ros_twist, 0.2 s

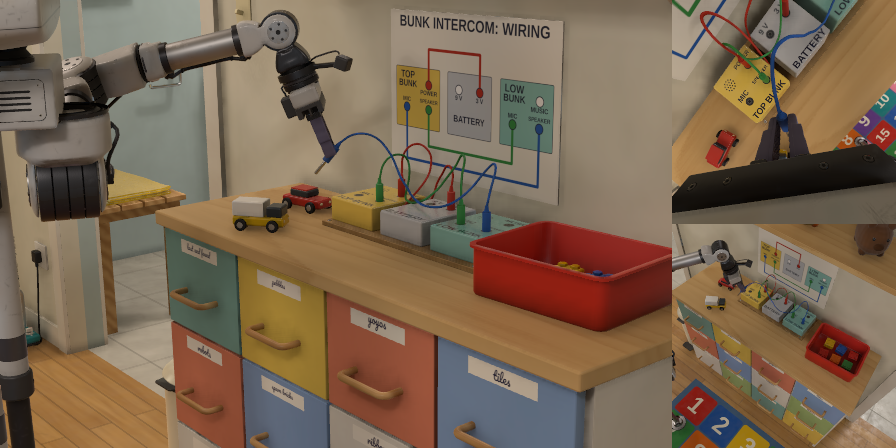R 672 298 158, 35 -7 -93, -19 -98 1, 13. Camera 355 -1615 548, 16 95 -26, 98 -17 -2

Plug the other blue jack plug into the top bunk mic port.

twist: {linear: {x: 0.051, y: 0.065, z: 0.001}, angular: {x: -0.04, y: -0.91, z: 0.93}}
gripper: {position: 0.000}
